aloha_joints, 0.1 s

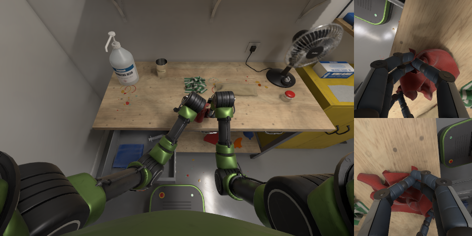R joints -3 9 115 -6 -84 -165, 553 -202 955, 1 7 -100, -98 21 0, 0, tips 0 -4 144, 12 4 145, -12 4 147. L joints -38 20 98 -30 -90 -131, 539 -68 955, 3 -6 -100, 95 31 0, 0, tips 0 6 143, 12 -7 143, -12 -3 146. Torso joints 644. Base. Head 0 58. Camera 103 -1 1635, 53 0 -85, 0 -100 0
[-0.658, 0.356, 1.716, -0.531, -1.579, -2.280, 0.00, 0.000, 0.006, 0.143, 0.012, -0.007, 0.143, -0.012, -0.003, 0.146, -0.047, 0.149, 2.011, -0.110, -1.466, -2.888, 0.00, 0.000, -0.004, 0.144, 0.012, 0.004, 0.145, -0.012, 0.004, 0.147, 0.644, 0.000, 0.000, 0.000, 0.001, 1.013]

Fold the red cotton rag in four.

[-0.653, 0.358, 1.733, -0.531, -1.593, -2.305, 0.00, 0.000, -0.019, 0.127, 0.012, 0.010, 0.135, -0.012, 0.021, 0.131, -0.058, 0.157, 2.025, -0.123, -1.489, -2.886, 0.00, 0.000, 0.025, 0.125, 0.012, -0.017, 0.133, -0.012, -0.023, 0.131, 0.644, 0.000, 0.000, 0.000, 0.000, 1.013]
